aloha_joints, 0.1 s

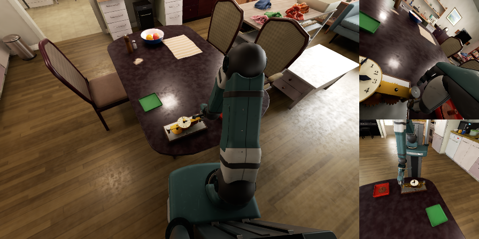R joints 5 40 131 -30 3, 520 -19 96, 4 3 -100, 99 -12 3, 25, tips 15 19 124, 15 75 125, 6 43 74. Torso joints 675. Base. Camera 10 168 863, 54 -4 -84, -8 -100 0
[0.079, 0.700, 2.285, -0.522, 0.056, 0.26, 0.015, 0.019, 0.124, 0.015, 0.075, 0.125, 0.006, 0.043, 0.074, 0.675, 0.000, 0.000, 0.000]

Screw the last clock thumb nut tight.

[0.050, 0.699, 2.289, -0.546, -0.289, 0.26, 0.014, 0.019, 0.125, 0.015, 0.075, 0.125, 0.006, 0.044, 0.074, 0.675, 0.000, 0.000, 0.000]
